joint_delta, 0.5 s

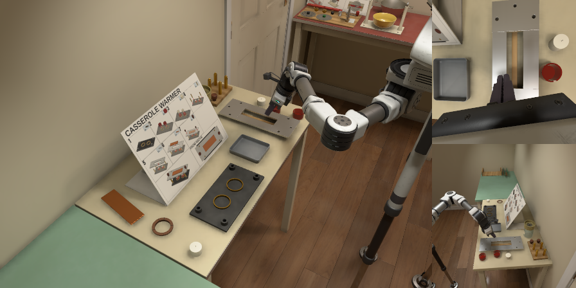R joints -80 94 88 130 108 80 -68, 683 123 82, 39 11 -91, 28 -96 0, 1. Torso joints 642. Base. Camera 123 1260 1011, 44 -61 -66, -82 -58 -1

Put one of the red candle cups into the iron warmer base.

R560509504495512553352539 B500500500
